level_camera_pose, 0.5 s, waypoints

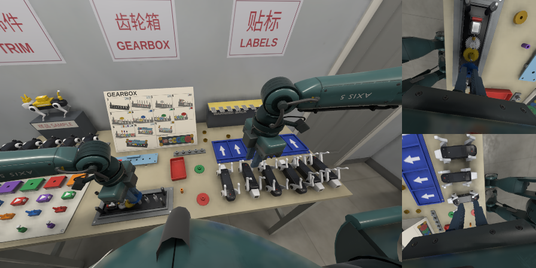R 157 333 253, 0 100 0, 22 0 -98, 21. L -228 457 199, 10 99 1, -5 0 100, 13. Base. Head -8 42. Camera 535, 0 67 74, 100 0 0
R539583313500600500522500402021 L443614300510599501495500600013 B500500500 E500500

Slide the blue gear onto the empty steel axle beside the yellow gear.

L443618300510599501495500600000 E500499
